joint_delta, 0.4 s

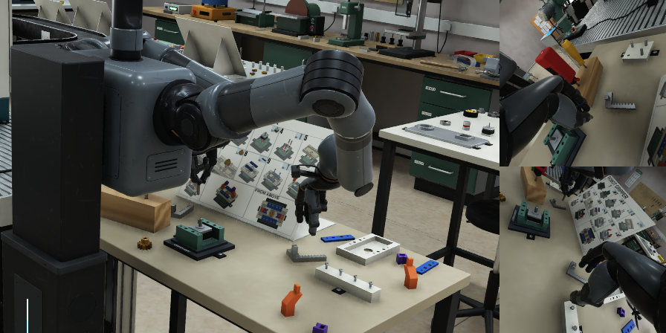R joints 8 117 -42 130 -38 21 111, 383 -248 124, 1 0 -100, 57 82 0, 53, tips 17 12 124, 27 81 125, 6 81 125, -13 40 67. L joints 84 52 -85 117 116 -101 -131, 392 122 122, 0 1 -100, 85 -53 -1, 0, tips 17 -38 123, 24 -54 125, 6 -50 124, -13 -41 58. Torso joints 699. Base. Camera -892 -1221 734, 71 64 -29, 69 -72 8

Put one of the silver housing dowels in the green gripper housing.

R497495501498495499501501t500500500i500499500m500499500r500500499 L557346497511514511524500t501495499i500504499m500502499r500500500 T503 B500500500
